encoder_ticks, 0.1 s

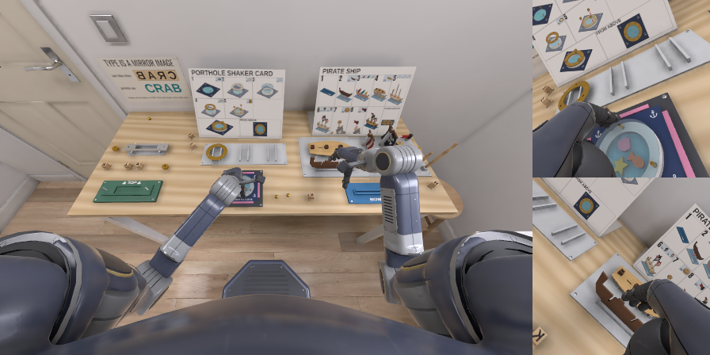R joints 69 26 -62 115 30 -88 -2, 452 -257 143, 0 0 -100, 98 18 0, 96, tips 15 -12 123, 21 106 124, 4 106 125, -13 107 122, -28 104 102. L joints 62 17 -96 103 -10 -71 56, 459 99 29, 7 -12 -99, -97 -23 -4, 95, tips 14 4 124, 21 -108 123, 3 -104 127, -9 -37 59, -21 -38 54. Torso joints 580. Base. Head 0 58. Camera 101 -1 666, 53 0 -85, 0 -100 0
2833,2344,1341,3358,2387,1051,2020,96,15,-12,123,21,106,124,4,106,125,-13,107,122,-28,104,102,2752,2238,951,3222,1935,1242,2681,95,14,4,124,21,-108,123,3,-104,127,-9,-37,59,-21,-38,54,580,0,0,2048,2047,2708

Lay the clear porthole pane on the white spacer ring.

2833,2344,1341,3358,2387,1051,2020,96,15,-12,123,21,106,124,4,106,125,-13,107,122,-28,104,102,2754,2236,948,3215,1934,1248,2683,80,14,-2,125,21,-110,122,4,-99,128,-10,-38,58,-21,-38,55,580,0,0,2048,2047,2708
